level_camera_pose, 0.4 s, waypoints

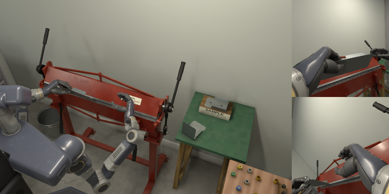R -152 942 965, -80 -3 60, 57 -33 75, 40, tips 14 19 124, 21 74 125, 4 74 125, -13 75 121, -27 77 109. L -410 943 1026, 84 53 13, -32 67 -67, 0, tips 15 -44 124, 20 -54 125, 3 -52 125, -13 -51 122, -27 -52 109. Base. Camera 1945, 0 69 72, 100 0 0
R462735491420497560557467575040t500500500i500500500m500500500r500500500l500500500 L398736506584553513468567433000t500500500i500500500m500500500r500500500l500500500 B500500500

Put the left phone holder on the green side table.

R442738489408496539537457583040i500499500m500499500r500501500 L397736506584553513468567433000t503472486i500519491m502509496r500501500
